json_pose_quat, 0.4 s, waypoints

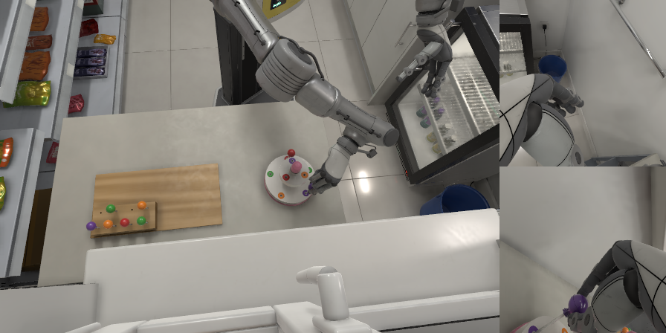R 667 -341 119, -14 -55 -82, 44 -78 45, 11, tips 15 30 134, 17 67 135, 7 48 68, -11 46 60. L 652 -10 340, 30 -69 -65, -60 -67 44, 104, tips 9 10 133, 25 -112 135, 6 -113 135, -11 -113 131. Base. Camera 727 -667 950, -27 24 -93, 63 78 2
{"right": {"position": [0.667, -0.341, 0.119], "rotation": [0.266, 0.934, 0.197, -0.131], "gripper": 0.011, "thumb": [0.015, 0.030, 0.134], "index": [0.017, 0.067, 0.135], "middle": [0.007, 0.048, 0.068], "ring": [-0.011, 0.046, 0.060]}, "left": {"position": [0.652, -0.010, 0.340], "rotation": [0.323, 0.876, -0.244, 0.261], "gripper": 0.104, "thumb": [0.009, 0.010, 0.133], "index": [0.025, -0.112, 0.135], "middle": [0.006, -0.113, 0.135], "ring": [-0.011, -0.113, 0.131]}, "base": [0.000, 0.000, 0.000]}

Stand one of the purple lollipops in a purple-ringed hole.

{"right": {"position": [0.667, -0.341, 0.103], "rotation": [0.264, 0.935, 0.198, -0.131], "gripper": 0.000, "thumb": [0.014, 0.044, 0.130], "index": [0.019, 0.053, 0.131]}, "left": {"position": [0.652, -0.011, 0.340], "rotation": [0.323, 0.876, -0.244, 0.262]}}
